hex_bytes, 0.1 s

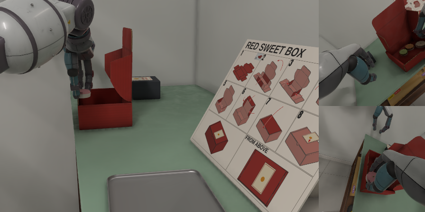R -235 204 980, -2 100 0, 4 0 100, 45, tips 21 25 153, 30 90 155, 6 92 154. L -303 145 1291, 16 99 1, -99 16 -3, 24, tips 21 -36 153, 30 -80 154, 5 -80 154. Base. Camera 318, 0 25 97, 100 0 0

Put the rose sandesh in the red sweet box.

7D38AF86C800800800BF1800800800800800800800800800800800800800800800CC3800800800800800800800800800800800800
